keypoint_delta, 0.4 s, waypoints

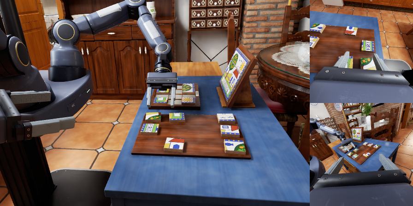R -204 193 418, 72 23 65, 64 14 -76, 110. L 4 359 782, -10 64 -77, -99 0 13, 74. Base. Camera 435, -2 41 91, 100 5 0

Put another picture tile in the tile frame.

R500500500500500500500500500 L464515429500503502500502502 B500500500
